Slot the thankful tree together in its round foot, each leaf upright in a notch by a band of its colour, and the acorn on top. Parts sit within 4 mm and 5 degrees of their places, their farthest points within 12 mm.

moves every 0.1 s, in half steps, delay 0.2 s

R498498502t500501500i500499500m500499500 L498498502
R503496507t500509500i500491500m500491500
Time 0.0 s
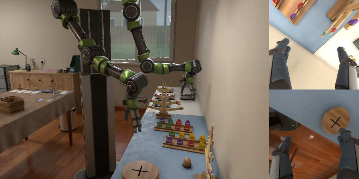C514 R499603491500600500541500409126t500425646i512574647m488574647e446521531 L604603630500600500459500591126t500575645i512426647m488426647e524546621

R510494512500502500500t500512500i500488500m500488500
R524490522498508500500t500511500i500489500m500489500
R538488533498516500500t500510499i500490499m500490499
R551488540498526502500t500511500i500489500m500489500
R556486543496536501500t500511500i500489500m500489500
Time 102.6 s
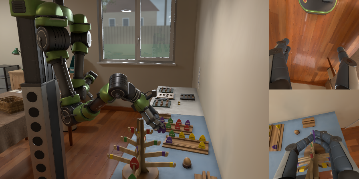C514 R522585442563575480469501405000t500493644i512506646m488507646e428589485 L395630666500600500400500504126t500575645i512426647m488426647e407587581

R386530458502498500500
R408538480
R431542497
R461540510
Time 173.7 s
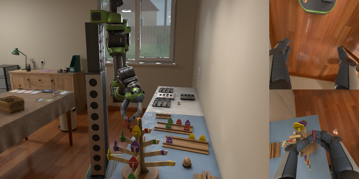C514 R497587464477576439405495531000t500493643i512506646m488506646e478589575 L463630766500600500400500504126t500575645i512426647m488426647e474587680

R502514502501500504500
R500514502
R500514502
hold
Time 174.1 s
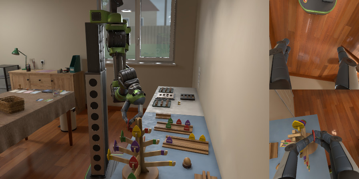C514 R498589464475575439405493531000t500493643i512506646m488506646e478589576 L463630766500600500400500504126t500575645i512426647m488426647e474587680

R500506502
R500504502
hold
Rt500526484
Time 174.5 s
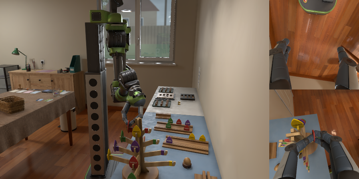C514 R498591464474575439405492531000t500493643i512506646m488506646e478589576 L463630766500600500400500504126t500575645i512426647m488426647e474587680

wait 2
R498500502t500514493i500486493m500486493
R498498502t500501500i500499500m500499500
R498498502499494494500t500499500i500501500m500501500
R497496503496490489500t500498500i500503500m500503500
R498490508t500497499i500503499m500503499
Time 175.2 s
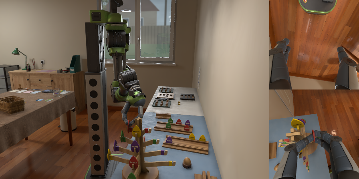C514 R498591464475575439405493530000t500491644i512508646m488508646e478589576 L463630766500600500400500504126t500575645i512426647m488426647e474587680

R498478516
R502462527
R505450540t500498501i500504501m500504501
R514446548500498500500t500497502i500504501m500504501
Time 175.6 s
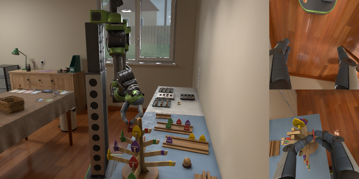C514 R498588466481575437404497527005t500488643i512510645m488510645e477590578 L463630766500600500400500504126t500575645i512426647m488426647e474587680

R525450555499496504500t500497502i500504501m500504501
R542454569497488514500t500497501
R558460582493478523500
R570466591490466537500
